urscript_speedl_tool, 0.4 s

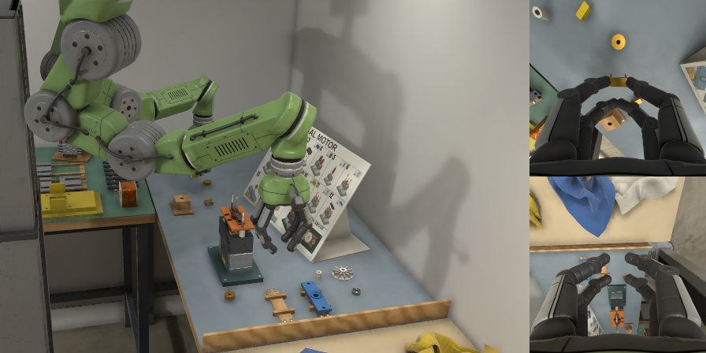R 70 628 1076, 0 100 0, -96 0 -29, 20, tips 18 -18 147, 18 18 146, -18 18 147, -18 -18 147. L -143 818 1816, -1 100 0, 97 1 -25, 19, tips 18 17 146, 18 -17 147, -18 -5 145, -18 6 145. Base. Camera 1703, 3 42 91, 100 -7 0

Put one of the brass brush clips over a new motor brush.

speedl(in_tool([0.000, 0.000, 0.000, 0.00, 0.00, 0.00]), a=5) # right
rq_move(214) # right
set_thumb([0.000, 0.000, 0.000]) # right
set_index([0.000, 0.000, 0.000]) # right
set_middle([0.000, 0.000, 0.000]) # right
set_ring([0.000, 0.000, 0.000]) # right
speedl(in_tool([-0.135, 0.171, -0.046, 0.00, -0.01, -0.26]), a=5) # left
rq_move(247) # left
set_thumb([0.000, 0.000, 0.000]) # left
set_index([0.000, 0.000, 0.000]) # left
set_middle([0.000, 0.000, 0.000]) # left
set_ring([0.000, 0.000, 0.000]) # left
set_base([0.000, 0.000, 0.000])
